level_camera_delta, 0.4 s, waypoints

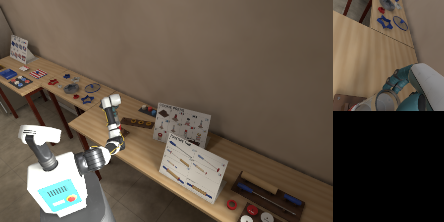R -475 1155 1380, 0 100 1, -49 -1 87, 44, tips 15 17 124, 24 76 125, 5 77 125, -10 41 58, -22 41 53. Base. Camera 1380, -4 64 77, 100 6 0

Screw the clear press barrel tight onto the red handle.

R501508500499600500485t504541486i498478495m500478493r500502498l500501498 B500500500
